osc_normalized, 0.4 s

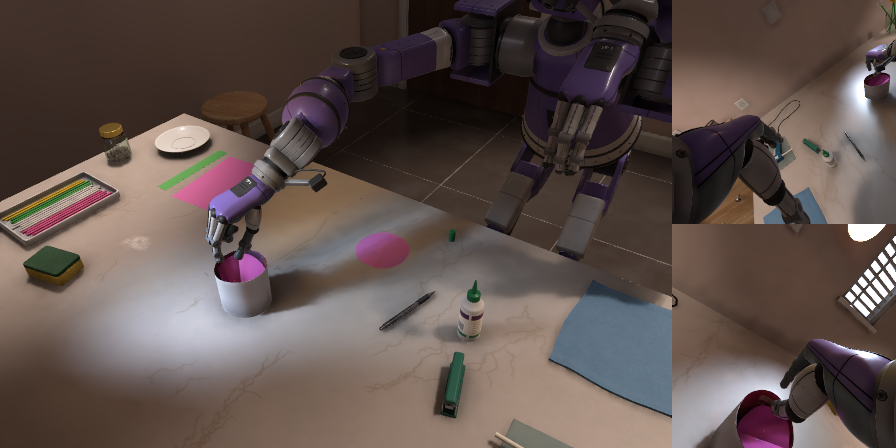R 812 -276 119, 33 -9 -94, 91 -25 34, 10, tips 15 29 125, 15 65 125, 7 43 75, -10 40 66. L 524 157 333, 0 0 -100, -100 0 0, 96, tips 15 12 123, 21 -106 124, 4 -106 125, -13 -107 122. Camera 1243 340 723, -60 -52 -61, -62 78 -5

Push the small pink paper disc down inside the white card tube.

[-0.149, 0.063, 0.105, 0.071, 0.282, -0.002, 0.79, 0.000, 0.000, 0.000, 0.000, 0.000, 0.000, 0.000, 0.000, 0.000, 0.000, 0.000, 0.000, 0.000, 0.000, 0.000, 0.000, 0.000, 0.000, -1.00, 0.000, 0.000, 0.000, 0.000, 0.000, 0.000, 0.000, 0.000, 0.000, 0.000, 0.000, 0.000]
